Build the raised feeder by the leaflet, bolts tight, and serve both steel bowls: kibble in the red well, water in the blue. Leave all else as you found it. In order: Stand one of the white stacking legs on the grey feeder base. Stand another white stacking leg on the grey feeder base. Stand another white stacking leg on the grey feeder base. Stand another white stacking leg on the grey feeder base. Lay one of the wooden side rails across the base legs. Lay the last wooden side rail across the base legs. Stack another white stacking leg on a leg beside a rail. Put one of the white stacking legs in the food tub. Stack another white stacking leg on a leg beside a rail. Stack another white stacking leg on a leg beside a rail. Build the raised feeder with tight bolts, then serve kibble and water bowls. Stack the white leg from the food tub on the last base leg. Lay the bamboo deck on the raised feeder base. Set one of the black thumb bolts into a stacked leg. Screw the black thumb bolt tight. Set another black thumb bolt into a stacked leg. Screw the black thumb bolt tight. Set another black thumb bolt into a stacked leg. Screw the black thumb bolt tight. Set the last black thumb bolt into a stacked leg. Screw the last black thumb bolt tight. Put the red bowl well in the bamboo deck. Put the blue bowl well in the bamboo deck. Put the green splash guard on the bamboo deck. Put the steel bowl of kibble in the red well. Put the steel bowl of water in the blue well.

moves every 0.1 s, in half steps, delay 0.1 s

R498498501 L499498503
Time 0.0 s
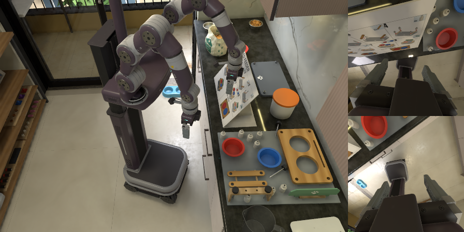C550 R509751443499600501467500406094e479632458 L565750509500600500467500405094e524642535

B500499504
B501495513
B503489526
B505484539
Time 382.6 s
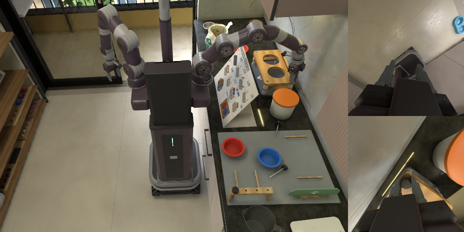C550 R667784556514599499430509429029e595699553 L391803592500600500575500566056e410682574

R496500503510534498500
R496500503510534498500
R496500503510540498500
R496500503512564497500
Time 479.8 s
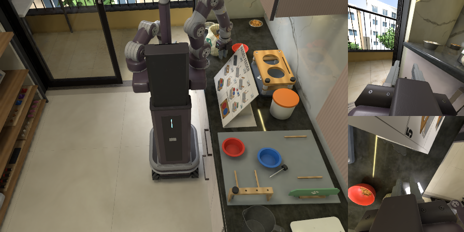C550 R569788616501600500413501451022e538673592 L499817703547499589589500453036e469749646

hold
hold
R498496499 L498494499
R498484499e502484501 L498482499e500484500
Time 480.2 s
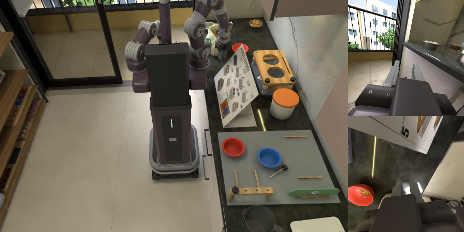C550 R569788616500600500413500451022e538673592 L499817703547499589589500453036e469749646

R499466497e500468500 L499466497e500468500
R499452497e497456496 L499452497e500454500
R497446496e492454494 L499446497e500448500
R496448498e495454496 L498448499e500450500
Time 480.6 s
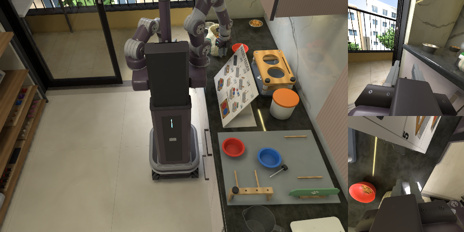C550 R569782616500600500413500451022e537667591 L499811703547500588588500453036e469742646

R498456499e502456501 L498456499e500458500
R498468499e512460508 L498468499e500470500
R498484499e510476507 L498484499
hold
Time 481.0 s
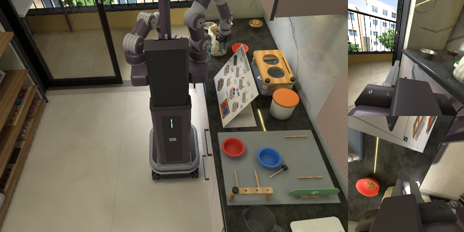C550 R568773616500600500413500451022e538658592 L499802703547499589589500453036e469733646

hold
hold
hold
hold
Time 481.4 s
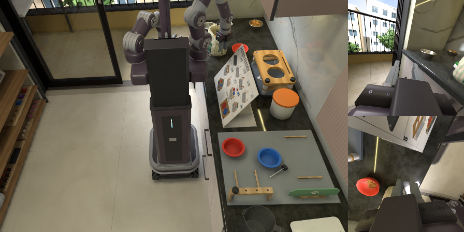C550 R568773616500600500413500451022e538657592 L499801703547499589589500453036e469733646

R499498497 B495500500
B487500500
B478500500
B468500500
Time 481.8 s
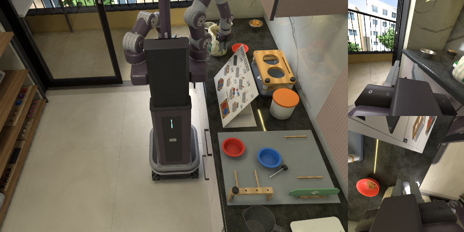C550 R569773614500600499413499451022e538657590 L499802701547500589589500453036e469733644

B459500500
B452500500
B445500500
B440500500
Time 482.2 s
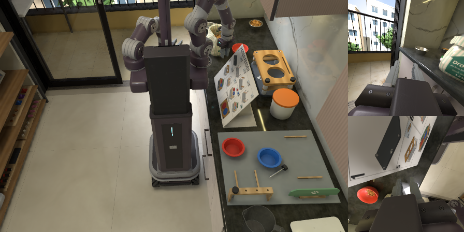C550 R569773597500600500413500451022e538657573 L499801684547499588588500453036e470733628

B435500500
B432500500
B429500500
B429500500
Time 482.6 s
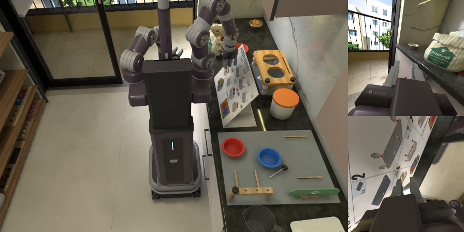C550 R570773571500600500413500451022e539657547 L500801658547499589589500453036e471733601

B429500500
B431500500
L498498499 B435500500
B439500500
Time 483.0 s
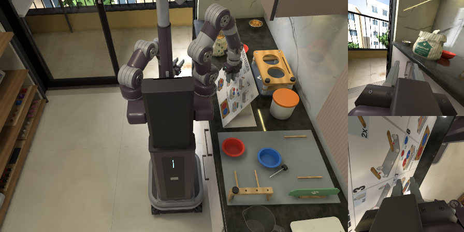C550 R571773540500600500413500451022e541657517 L501801627547499589589500453036e472733571

B444500500
B451500500
B460500499
B468500499
